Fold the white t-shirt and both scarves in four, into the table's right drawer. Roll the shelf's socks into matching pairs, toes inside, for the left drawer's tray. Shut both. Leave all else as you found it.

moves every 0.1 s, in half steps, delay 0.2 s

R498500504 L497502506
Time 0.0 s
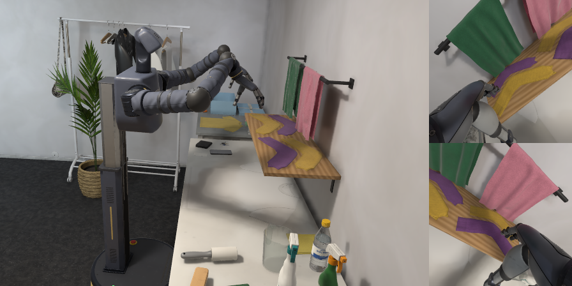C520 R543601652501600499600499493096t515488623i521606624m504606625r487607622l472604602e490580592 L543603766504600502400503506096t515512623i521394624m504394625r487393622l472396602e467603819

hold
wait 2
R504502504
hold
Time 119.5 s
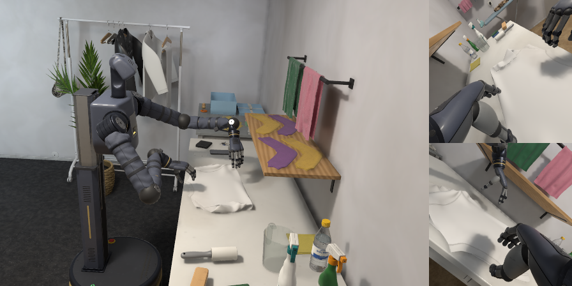C520 R476715685539592505591461511050t515514625i521579626m504579626r487580622l472582609e440692605 L538703722501600500483500599096t515510624i521400626m504395625r487395622l472397603e463666778

R497522512501500488500l501503500
R499522512501500488500t500495500i500505500m500505500r500505500l501504500
R499520510501500488500
R499520510501500488500t500494500i500505500m500505500r500506500l500502500
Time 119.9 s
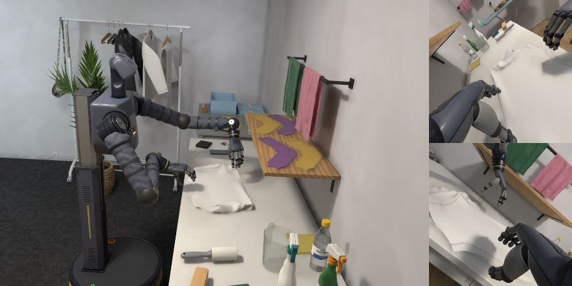C520 R476719687547588505588453510060t515509625i521584626m504584626r487585622l472587609e438695606 L538703722501600500483500599096t515510624i521400626m504395625r487395622l472397603e463666778

R499522510501500488500l500503499
R499522510501500488500t501494500i500505500m500505500r500505500l500505498
R499520510501502488500i500504500m500504500r500504500e487492471
R497522510503502488500t500495500i500506500m500506500r500505500l500505498e489492473
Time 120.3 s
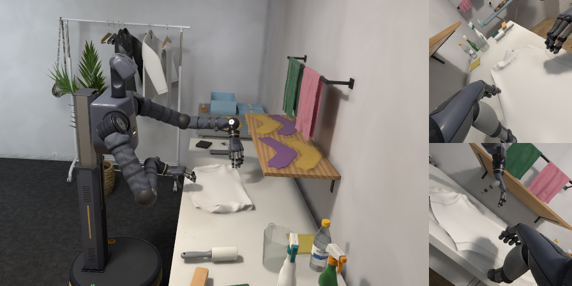C520 R476723688555584506583445510071t514504625i521590626m504590626r487591622l473591609e435697607 L538703722501600500483500599096t515510624i521400626m504395625r487395622l472397603e463666778

R497522510503500488500t500496500i500505500r500504500l499505498e487496471
R499522510501500488500t500495500i500505500m500505500r500505500l499506498
R499520510501500488500t500495500i500504500m501505500r500505500l500504498 L500502502
R499520510501500488500t500495500i500504500m501505500r500505500l500504498
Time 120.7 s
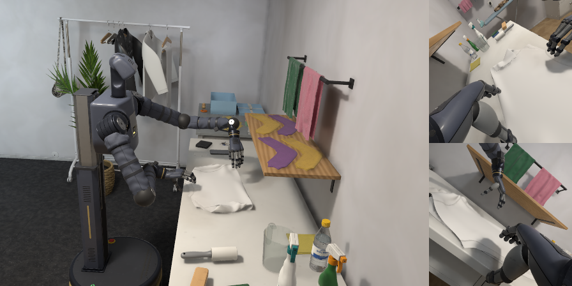C520 R476727690562578507578438509083t515498625i521596626m503596626r487596622l472597606e434699609 L538703722501600500483500599096t515510624i521400626m504395625r487395622l472397603e463666778

R499522508501500488500t500496500i500504500m500505500r501504500l500504498
R499522508501502488500t500496499i500504499m500505500r501504500l499505497
R499522510501502490500
R499532508501500494500l500502499
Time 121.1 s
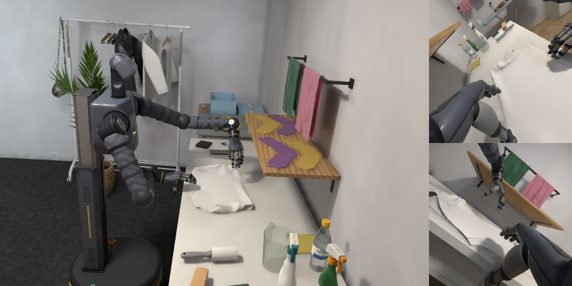C520 R476731691569572507572431508095t515492624i521602625m504602626r487602622l472601604e432701611 L537703722501600500483500599096t515510624i521400626m504395625r487395622l472397603e463666778

R500542504
R500534502
R500518502e501490474
R500512502
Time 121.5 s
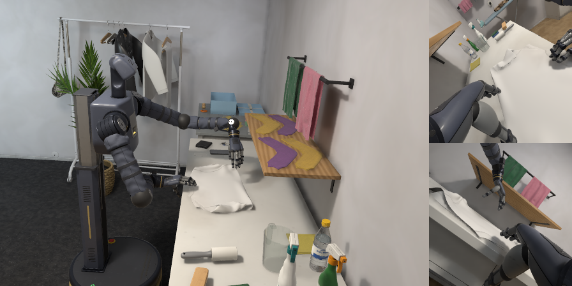C520 R476737692571570507569428507096t515489624i521601626m504604626r488604622l472602603e430702613 L537703722501600500483500599096t515510624i521400626m504395625r487395622l472397603e463666778

R502512502
R500512502
R500510502t500502501i500501500m500497500r500498500l500498501
R498506502t500507502m500499500r500495500l500496502
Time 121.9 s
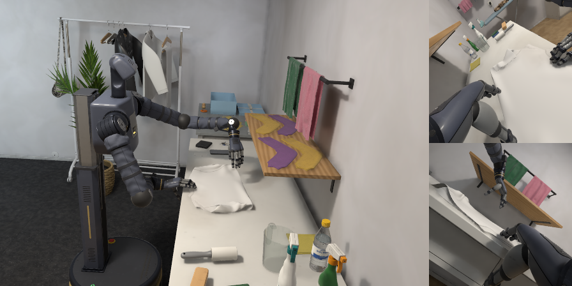C520 R476739692571570507569428507096t515489624i521601626m504604626r488604622l472603603e430702613 L537703722501600500483500599096t515510624i521400626m504395625r487395622l472397603e463666778

R496502502500500498500t500505501i500499500m500498500r500498500l500498501
R496500502t500507502i500497501r500496500l500498501
R496500502t500519502i499490502m500494500l500498501
R496500502t500501500i500496500m500496500r500496500l500500501
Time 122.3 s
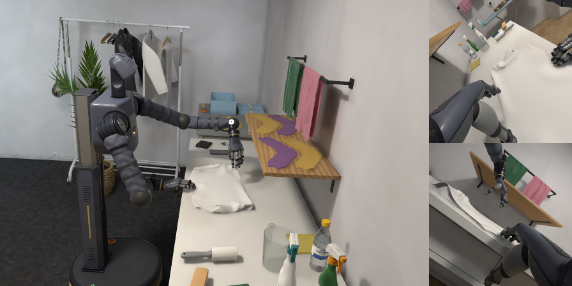C520 R475740692572569508569428507092t515495625i521602626m504603626r488601622l472600605e430702613 L537703722501600500483500599096t515510624i521400626m504395625r487395622l472397603e463666778

R496500502t500498498m500496499r499496500
R496500502498500498500t500493498i500499499m500496500l500499501
R496500504i500497500m500495500r500496500l500496502
R496498504t500503499i500496499m500495500r500496500l500496502
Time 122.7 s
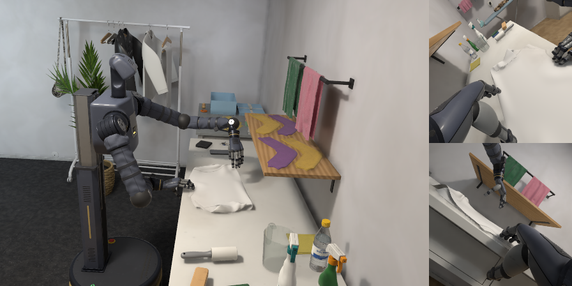C520 R475739692572569507569428507083t515500625i521597626m504598625r488596622l472599605e429703613 L537703722501600500483500599096t515510624i521400626m504395625r487395622l472397603e463666778

R496498504t500503500i500496500m500495500
R496500502500500498500t500504500i500496500m500495500r500496500l500496502
R496500502t500507501i500496501m500497500r500494500l500494502
R494500501t501522499i500488500m500495499
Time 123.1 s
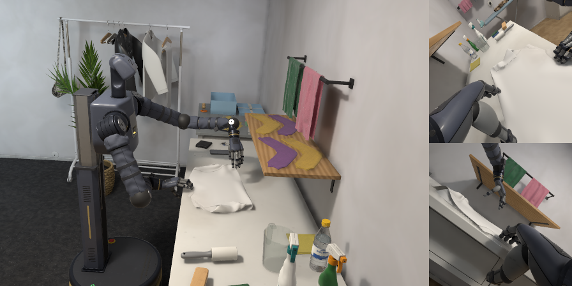C520 R474738692573568507568427507076t515501624i521593625m504592625r487592622l472595607e429703613 L537703722501600500483500599096t515510624i521400626m504395625r487395622l472397603e463666778

R494500501t500503500i500496500m500495500r500496500l501495501
R496500502500500498500t500500499i500498499m500495500r500497500
R496500502t500504499i500496499m500496500r500493500l500494500
R496500502t501520497i500489499m500494499
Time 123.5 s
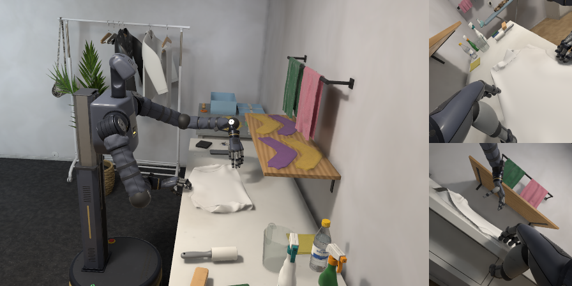C520 R473737692573568507567426507058t515513625i521586626m504586625r487586622l473588609e428703613 L537703722501600500483500599096t515510624i521400626m504395625r487395622l472397603e463666778

R496498502t500503500i500494500m500495500l500496500
R496498502t500502500i500496500m500497500r500495500l500495500
R496500502500500498500t499493501i500498501m500497501r500497500l500497500
R496500504t500501500i500499500m499500500r500496500l500496500
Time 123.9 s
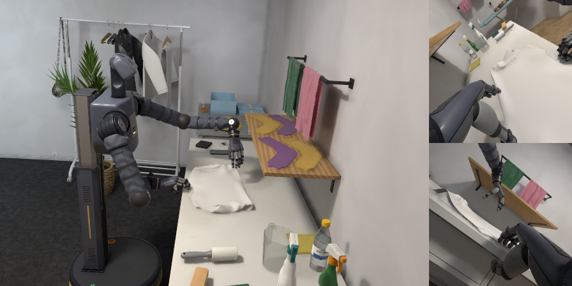C520 R472736692574567507567426507043t515521624i521579625m504581625r487580622l472582609e428703613 L537703722501600500483500599096t515510624i521400626m504395625r487395622l472397603e463666778

R496500504t500510499i500495500m500498500l500497500
R496498502t500500501i500499500m500498500r500497500l500497500
R496498502500500498500t501511498i500492499m500495499r500496500l500496500
R496500502t500497500i500497500m500497500l500498500
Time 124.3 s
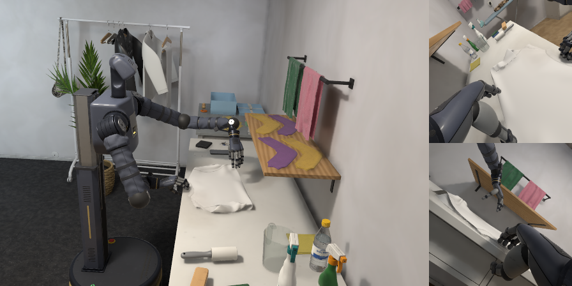C520 R471735692574566507566425507039t515523624i521576625m504579625r488576622l472577609e428703613 L537703722501600500483500599096t515510624i521400626m504395625r487395622l472397603e463666778

R496500502500500498500t500501500i500496500m500496500r500496500l500496500
R496498502500500498500i500498501m500496501
R496500502500500498500t500502501i500496501r500496500l500496500
R498500502500500498500i500496500m500495500
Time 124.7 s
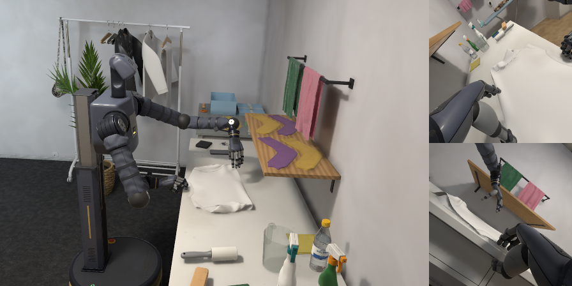C520 R470735692575565508565424507034t515524624i521571625m504574625r488571622l472573609e427703613 L537703722501600500483500599096t515510624i521400626m504395625r487395622l472397603e463666778

R498500502t500504500i500495500m500495500r500496500l500496500
R496500502500500498500m500495500
R494500501t500506499i500496499m500499500r500496500l500495500
R496500504500500498500t501520494i500489497m500496498
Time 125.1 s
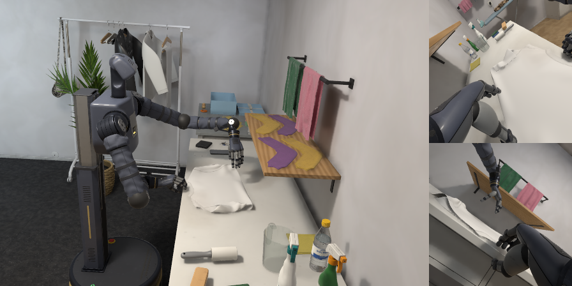C520 R469734692576564508564424506026t515527624i521566626m504568625r488567622l472569609e427703612 L537703722501600500483500599096t515510624i521400626m504395625r487395622l472397603e463666778

R496500504t500504500i500496500m500495500r500495500l500495500
R496500502498500498500t499500501m500496500e503488472
R496498502498500498500t499495503i500500501m500497501r500495500l500496500
R496498504500500498500t500499501m500496500
